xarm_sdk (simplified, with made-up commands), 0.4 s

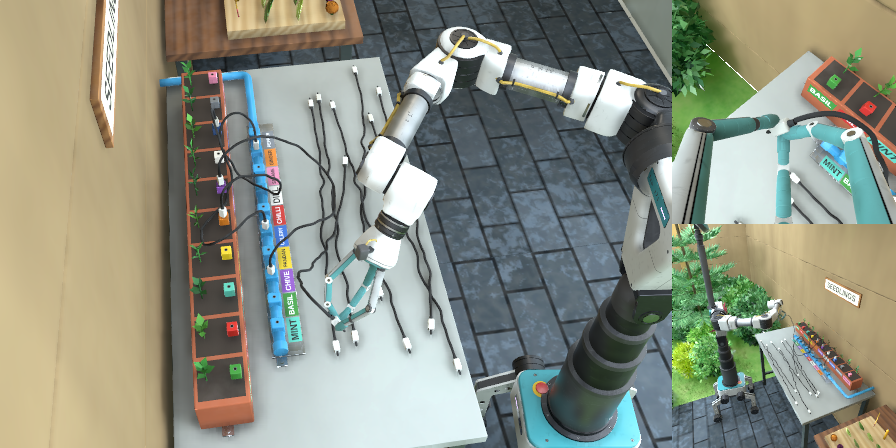R 641 128 1043, 46 47 -75, 47 -85 -25, 9, tips 0 -12 198, -5 8 193, -10 5 197. Base. Camera 644 887 2294, 0 -62 -78, -100 0 0
arm.set_servo_cartesian([641.2, 127.5, 1042.5, -161.8, -37.7, 17.5])
arm.set_gripper_position(46)
arm.move_thumb(0.0, -12.5, 197.6)
arm.move_index(-5.4, 7.8, 193.2)
arm.move_middle(-10.1, 5.2, 197.5)
base.move(0.0, 0.0, 0.0)

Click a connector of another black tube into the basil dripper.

arm.set_servo_cartesian([762.9, 141.2, 1035.2, -188.9, -52.7, 47.4])
arm.set_gripper_position(204)
arm.move_thumb(-1.0, 18.5, 184.6)
arm.move_index(-26.8, -15.6, 177.1)
arm.move_middle(28.0, -16.8, 175.5)
base.move(-0.1, 0.1, 0.0)
